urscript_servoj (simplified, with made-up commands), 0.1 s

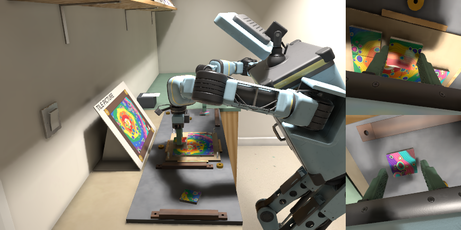R joints 109 84 -77 120 91 -93 -144, 401 -420 57, 0 0 -100, -1 100 0, 63. L joints 137 11 -112 89 -71 73 71, 510 19 59, -1 0 -100, 0 -100 0, 54. Torso joints 375. Base. Camera 410 1130 558, 11 -94 -33, -99 -9 -5
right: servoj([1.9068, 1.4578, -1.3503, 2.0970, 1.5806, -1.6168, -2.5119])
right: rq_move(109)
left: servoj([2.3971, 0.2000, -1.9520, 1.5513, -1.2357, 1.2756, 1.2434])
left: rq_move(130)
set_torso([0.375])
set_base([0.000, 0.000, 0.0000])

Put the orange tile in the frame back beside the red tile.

left: servoj([2.3944, 0.2010, -1.9563, 1.5580, -1.2459, 1.2668, 1.2485])
left: rq_move(153)
set_base([0.000, 0.000, 0.0002])
